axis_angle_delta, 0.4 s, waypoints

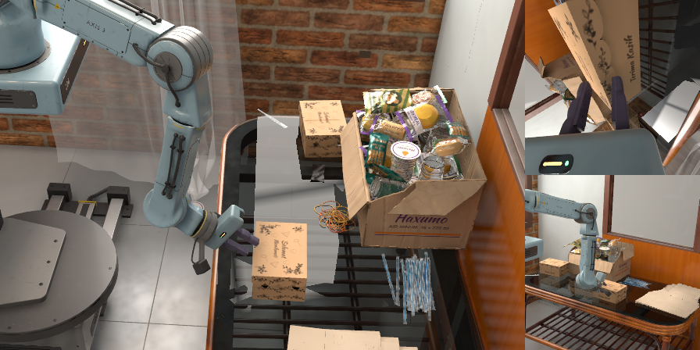R 553 -199 69, 82 -2 -57, -57 3 -82, 28. Camera 574 -1284 1165, 1 77 -63, 100 2 3

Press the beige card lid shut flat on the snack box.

position: -3.7 0.1 5.8; rotation: 0.03 1.00 0.00 16.4; gripper: 7.2
